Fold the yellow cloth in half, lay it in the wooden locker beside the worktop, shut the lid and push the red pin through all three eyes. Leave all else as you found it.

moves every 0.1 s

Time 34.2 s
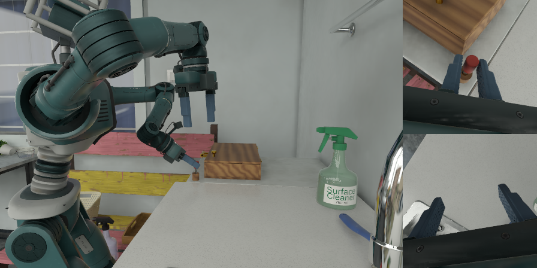C508 R501518428508600501566494575080e466480361 L497566498576561522528500404023e462500553

hold
hold
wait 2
L500496500
L500491500
L501483500
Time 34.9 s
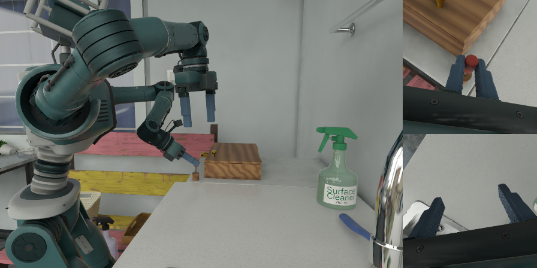C508 R501518429508600501566494575080e466480361 L497564498576561522528500404017e462499553

L501477500
L501474501501500501500
L501473502503502502500e495478504
L501479504508506504500
L500488506514509507500
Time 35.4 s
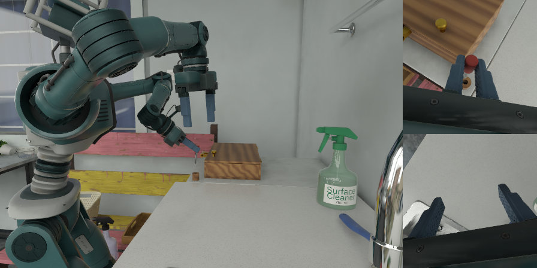C508 R500518428508600501566494575080e466480361 L498551499575563523521510403017e459489556

L499497508520512509500
L499502510524515511500
L499505511525517513500
L499505512526518514500e496481493
L499505511527518513500
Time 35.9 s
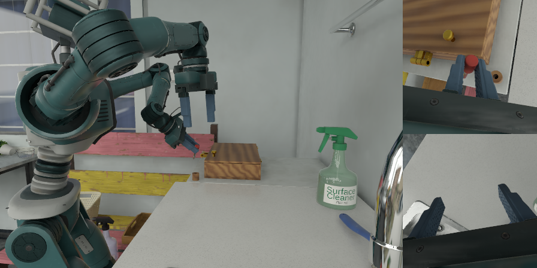C508 R500518429508600501566494575080e466480361 L497553505569566530486553417017e457479554

L499504511527517513500
L500504512526517513500
L500505512526517513500
L499505512527518513500
L499504511526518513500e499488484
